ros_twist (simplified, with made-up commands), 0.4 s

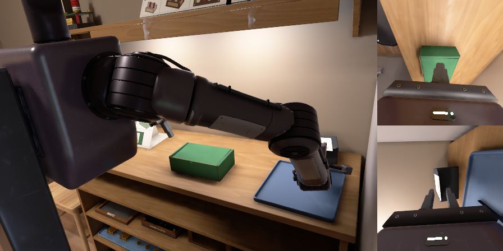R 738 -366 880, 97 12 -20, -19 -5 -98, 30. L 526 181 943, 17 -33 -93, 98 13 13, 0. Base. Camera -211 -571 1368, 71 62 -35, 62 -78 -12

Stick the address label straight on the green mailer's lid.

right_twist: {linear: {x: 0.058, y: 0.015, z: -0.006}, angular: {x: 0.00, y: -0.02, z: -0.01}}
right_gripper: {position: 0.030}
left_twist: {linear: {x: 0.044, y: 0.003, z: 0.012}, angular: {x: 0.00, y: 0.02, z: 0.06}}
left_gripper: {position: 0.000}
cmd_vel: {linear: {x: 0.000, y: 0.000}, angular: {z: 0.000}}
